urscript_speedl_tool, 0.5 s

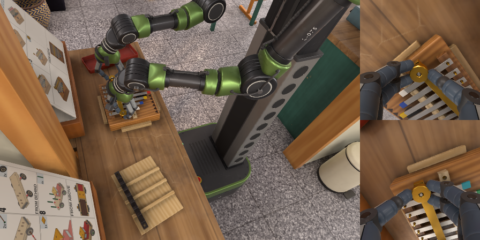R -196 724 714, 1 100 1, 99 -1 11, 19, tips 0 -18 144, 12 18 146, -12 17 146. L -126 723 541, 1 100 1, -92 1 40, 19, tips 0 19 145, 12 -17 147, -12 -17 147. Base. Camera 808, 10 81 58, 99 -12 0

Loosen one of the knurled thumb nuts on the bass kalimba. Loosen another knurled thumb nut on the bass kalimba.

speedl(in_tool([0.002, 0.002, 0.001, -0.01, -0.01, 1.06]), a=5) # right
rq_move(201) # right
set_thumb([0.000, -0.030, 0.008]) # right
set_index([0.000, 0.033, 0.008]) # right
set_middle([0.000, 0.026, 0.007]) # right
speedl(in_tool([-0.002, 0.000, 0.001, 0.02, -0.01, 1.04]), a=5) # left
rq_move(199) # left
set_thumb([0.000, 0.036, 0.010]) # left
set_index([0.000, -0.031, 0.008]) # left
set_middle([0.000, -0.030, 0.008]) # left
set_base([0.000, 0.000, 0.000])
